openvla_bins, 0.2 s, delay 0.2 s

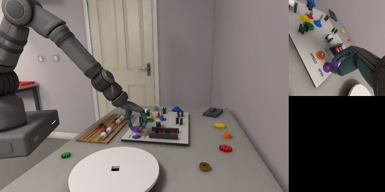R -30 120 681, 5 97 22, 99 -7 10, 16, tips 13 24 104, 20 53 105, 5 53 105. Base. Camera 319, -5 -97 -22

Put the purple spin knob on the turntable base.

127 129 129 130 128 127 5 128 128 128 128 128 128 128 128 128 128 128 128
